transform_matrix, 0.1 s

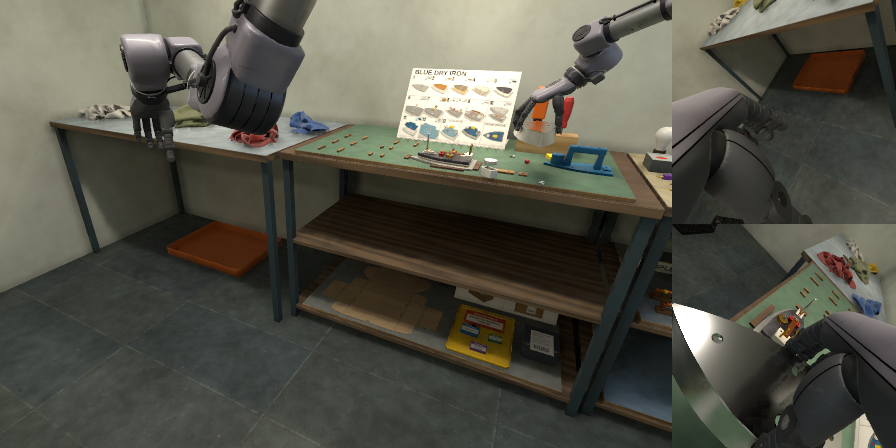R 380 -559 930, 6 -4 -100, 73 69 1, 93, tips 15 -6 125, 25 101 125, 5 103 126, -16 103 122, -38 94 107. L 592 424 925, 0 0 -100, -100 0 0, 96, tips 15 12 123, 26 -105 124, 5 -106 125, -16 -106 122, -40 -102 103. Base. Camera -322 475 1141, 80 -42 -43, -46 -89 1
right matrix: -0.684 0.728 0.055 0.380 0.727 0.686 -0.037 -0.559 -0.065 0.015 -0.998 0.930; gripper: 0.093; thumb: 0.015 -0.006 0.125; index: 0.025 0.101 0.125; middle: 0.005 0.103 0.126; ring: -0.016 0.103 0.122; little: -0.038 0.094 0.107
left matrix: 0.000 -1.000 0.000 0.592 -1.000 0.000 0.000 0.424 0.000 0.000 -1.000 0.925; gripper: 0.096; thumb: 0.015 0.012 0.123; index: 0.026 -0.105 0.124; middle: 0.005 -0.106 0.125; ring: -0.016 -0.106 0.122; little: -0.040 -0.102 0.103
base: 0.000 0.000 0.000

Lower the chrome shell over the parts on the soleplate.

right matrix: -0.467 0.883 0.054 0.408 0.881 0.469 -0.054 -0.543 -0.074 0.022 -0.997 0.930; gripper: 0.079; thumb: 0.018 0.050 0.121; index: 0.025 0.071 0.127; middle: 0.004 0.080 0.125; ring: -0.018 0.090 0.124
left matrix: 0.000 -1.000 0.000 0.592 -1.000 0.000 0.000 0.425 0.000 0.000 -1.000 0.925
